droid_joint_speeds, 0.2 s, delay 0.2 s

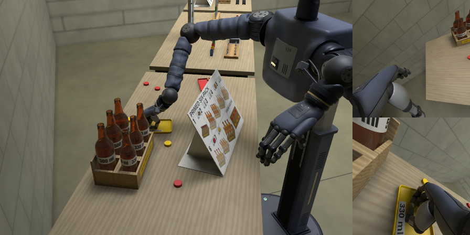R joints 75 47 -123 88 32 -57 121, 545 -358 -1, 0 0 -100, 75 -67 0, 1, tips 18 34 105, 19 58 107, 7 43 71, -10 40 64, -21 39 58. L joints 0 74 36 126 78 -96 26, 403 412 400, 0 0 -100, -100 0 0, 96, tips 15 12 123, 21 -106 124, 4 -106 125, -13 -107 122, -28 -104 102. Torso joints 802. Base. Camera 848 918 903, -27 -79 -54, -94 34 -2

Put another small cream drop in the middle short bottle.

[0.08, 0.07, 0.03, 0.12, 0.04, -0.07, -0.07, 1.00, 0.000, 0.000, 0.000, 0.000, 0.000, 0.000, 0.000, 0.000, -0.008, 0.000, -0.001, -0.009, -0.003, 0.000, -0.008, 0.00, -0.01, 0.01, 0.01, 0.00, -0.01, 0.00, 0.00, 0.000, 0.000, 0.000, 0.000, 0.000, 0.000, 0.000, 0.000, 0.000, 0.000, 0.000, 0.000, 0.000, 0.000, 0.000, 0.000, 0.000, 0.000, 0.00]
